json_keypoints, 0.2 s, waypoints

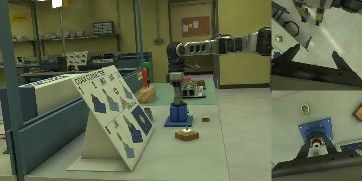R 311 -460 96, 0 0 -100, 58 81 0, 49. L 246 133 379, 0 0 -100, 0 100 0, 110. Camera 954 638 347, -38 -91 -15, -92 39 -7
{"right": {"points": [310.9, -460.0, 216.3, 291.2, -488.0, 96.2, 331.4, -432.1, 96.3]}, "left": {"points": [245.8, 133.1, 498.6, 245.8, 198.0, 378.5, 246.1, 68.0, 378.7]}}

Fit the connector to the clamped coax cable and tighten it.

{"right": {"points": [311.0, -459.6, 228.1, 290.4, -487.8, 108.3, 330.6, -431.9, 107.9]}, "left": {"points": [245.9, 132.6, 498.6, 245.4, 197.5, 378.5, 246.7, 67.5, 378.7]}}
